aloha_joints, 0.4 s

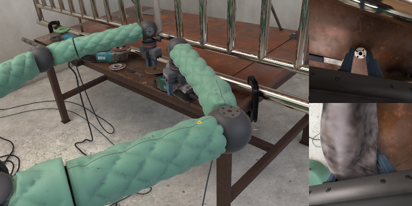R joints 87 21 -85 82 86 -79 -12, 901 66 36, 11 22 -97, 95 -30 4, 64. L joints 84 36 -79 65 82 -94 30, 996 324 22, -1 0 -100, 3 -100 0, 29. Torso joints 438. Camera 81 -756 678, 55 66 -51, 72 -68 -11
[1.471, 0.620, -1.384, 1.131, 1.437, -1.646, 0.523, 0.26, 1.511, 0.358, -1.475, 1.423, 1.501, -1.380, -0.213, 0.58, 0.438]

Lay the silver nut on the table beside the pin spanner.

[1.468, 0.623, -1.397, 1.133, 1.441, -1.624, 0.524, 0.41, 1.512, 0.359, -1.476, 1.425, 1.496, -1.379, -0.209, 0.49, 0.439]
